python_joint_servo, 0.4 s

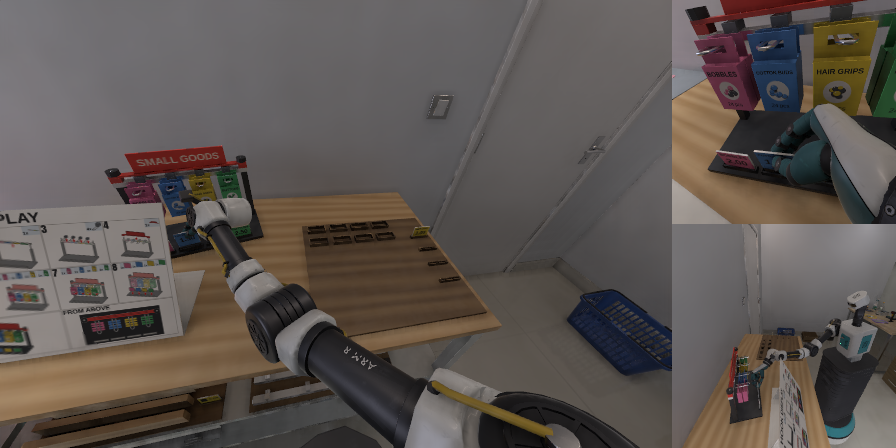R joints 65 -17 45 13 -50 32, 776 49 75, 16 69 -71, 98 -18 5, 0, tips 15 39 124, 23 52 125, 6 53 125, -10 43 56, -22 42 51. Torso joints 250. Base. Head -31 33. Camera 129 -47 539, 65 -43 -62, -51 -86 6
arm.servo_j([1.136, -0.288, 0.787, 0.220, -0.875, 0.554])
arm.gripper.move(0.000)
arm.move_thumb(0.015, 0.039, 0.124)
arm.move_index(0.023, 0.052, 0.125)
arm.move_middle(0.006, 0.053, 0.125)
arm.move_ring(-0.010, 0.043, 0.056)
arm.move_little(-0.022, 0.042, 0.051)
torso.move(0.250)
base.move(0.000, 0.000, 0.000)
head.move(-0.538, 0.568)

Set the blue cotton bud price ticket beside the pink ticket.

arm.servo_j([1.133, -0.296, 0.782, 0.176, -0.875, 0.622])
arm.move_thumb(0.016, 0.052, 0.119)
arm.move_index(0.022, 0.044, 0.122)
arm.move_middle(0.006, 0.047, 0.122)
